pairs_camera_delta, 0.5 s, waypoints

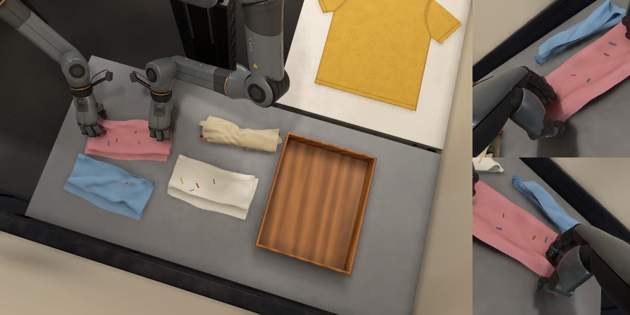R -458 -115 1196, 6 27 96, -7 96 -27, 38, tips 17 19 123, 26 73 124, 6 74 125, -15 73 121. L -262 -103 1193, -7 27 96, 7 -96 27, 40, tips 17 -16 124, 26 -73 125, 6 -73 125, -15 -73 121. Base. Camera 1165, 0 -20 -98

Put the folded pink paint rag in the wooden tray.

R: position x=+0 y=+1 z=+0 rotation rx=-0.2 ry=+0.3 rz=+0.0 grip=-15 thumb thumb_x=+0 thumb_y=+7 thumb_z=+0 index index_x=+0 index_y=-8 index_z=+0 middle middle_x=+0 middle_y=-9 middle_z=+0 ring ring_x=+0 ring_y=-10 ring_z=+0 | L: position x=+0 y=+1 z=+1 rotation rx=-0.4 ry=-0.2 rz=+0.1 grip=-18 thumb thumb_x=+0 thumb_y=-8 thumb_z=+0 index index_x=-1 index_y=+11 index_z=+0 middle middle_x=+0 middle_y=+9 middle_z=+0 ring ring_x=+0 ring_y=+11 ring_z=+0 | base forward=+1 left=+0 turn_left=+0.0
